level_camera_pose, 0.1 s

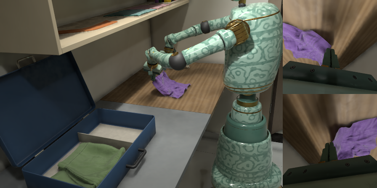R 114 625 1900, -28 95 -14, 89 20 -40, 2. L 25 623 1698, -2 90 43, -89 -21 40, 2. Base. Camera 748, -3 39 92, 100 9 0
R528656725472595486589520460002 L506656675498590543411479540002 B500500500

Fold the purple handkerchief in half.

R532658724471595487589522459000 L509657673497590543411478540000
